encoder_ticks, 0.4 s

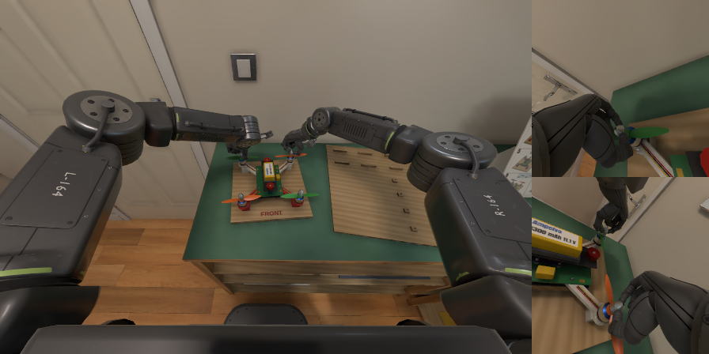R joints 86 28 -100 64 107 -44 -26, 650 -100 92, -1 -2 -100, 58 82 -2, 5, tips 14 26 90, 15 50 91, 6 37 59, -8 34 53, -17 33 48. L joints 99 13 -122 77 67 -69 107, 633 94 91, 0 1 -100, -83 -55 0, 5, tips 15 -26 90, 16 -50 91, 5 -36 60, -8 -34 53, -18 -33 48. Torso joints 758. Base. Head 0 50. Camera 133 -1 564, 64 0 -77, 0 -100 0
3026,2361,911,2774,3262,1546,1752,5,14,26,90,15,50,91,6,37,59,-8,34,53,-17,33,48,3177,2199,657,2919,2812,1259,3262,5,15,-26,90,16,-50,91,5,-36,60,-8,-34,53,-18,-33,48,758,0,0,2048,2049,2616

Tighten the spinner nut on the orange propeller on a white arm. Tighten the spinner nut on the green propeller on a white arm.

3155,2337,703,2959,2803,1560,2753,0,16,38,85,18,40,85,6,37,56,-8,34,51,-17,33,45,3194,2346,643,2991,2870,1651,2649,0,16,-37,85,17,-38,85,5,-36,56,-8,-34,50,-17,-33,45,757,0,0,2048,2049,2616
